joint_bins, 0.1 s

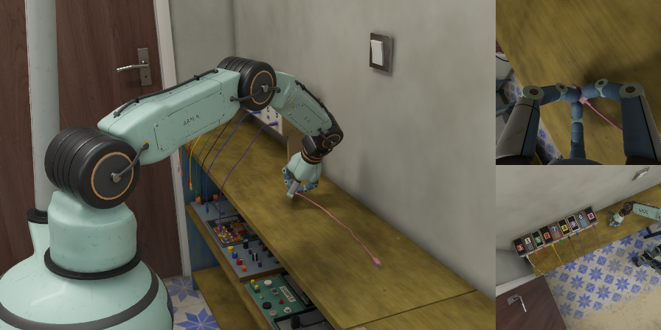R joints -22 67 54 37 52 74, 561 379 786, -12 51 -85, 21 -82 -52, 8, tips 0 -6 131, 14 6 132, -15 6 132. Torso joints 277. Base. Camera -145 -904 1460, 38 85 -37, 90 -43 -5

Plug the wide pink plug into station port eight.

129 127 130 126 135 116 0 128 128 128 128 128 128 128 128 128 128 128 128 128
